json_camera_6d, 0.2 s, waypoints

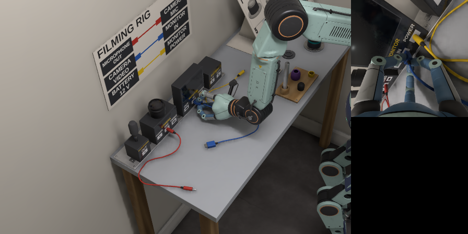R 90 -46 1785, -70 -10 71, 39 78 49, 7, tips 0 -16 145, 2 8 140, -8 7 143. Base. Camera 1309, -9 -68 -73
{"arm": {"position": [0.090, -0.046, 1.785], "rotation": [0.598, -0.620, 0.508, 0.387, 0.778, 0.494], "gripper": 0.007, "thumb": [0.000, -0.016, 0.145], "index": [0.002, 0.008, 0.140], "middle": [-0.008, 0.007, 0.143]}, "base": [0.000, 0.000, 0.000]}

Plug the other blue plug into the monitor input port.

{"arm": {"position": [0.085, -0.046, 1.791], "rotation": [0.598, -0.620, 0.508, 0.396, 0.780, 0.485], "gripper": 0.016, "thumb": [0.000, 0.010, 0.129], "index": [-0.016, -0.009, 0.122], "middle": [0.017, -0.009, 0.121]}, "base": [0.000, 0.000, -0.001]}
